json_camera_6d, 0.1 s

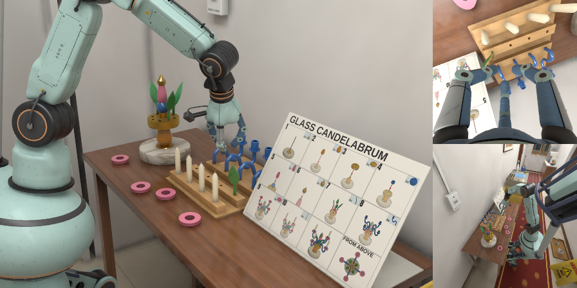R 25 1 1279, 7 78 62, 22 -62 75, 29, tips 0 -23 146, 19 12 147, -19 11 146. Base. Camera 669, -1 -93 -38
{"arm": {"position": [0.025, 0.001, 1.279], "rotation": [-0.973, -0.082, 0.215, 0.219, -0.620, 0.753], "gripper": 0.029, "thumb": [0.000, -0.023, 0.146], "index": [0.019, 0.012, 0.147], "middle": [-0.019, 0.011, 0.146]}, "base": [0.000, 0.000, 0.000]}

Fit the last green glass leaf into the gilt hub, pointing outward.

{"arm": {"position": [0.040, 0.023, 1.261], "rotation": [-0.974, -0.087, 0.209, 0.216, -0.639, 0.738], "gripper": 0.029, "thumb": [0.000, -0.023, 0.146], "index": [0.019, 0.012, 0.146], "middle": [-0.019, 0.011, 0.146]}, "base": [0.000, 0.000, 0.000]}
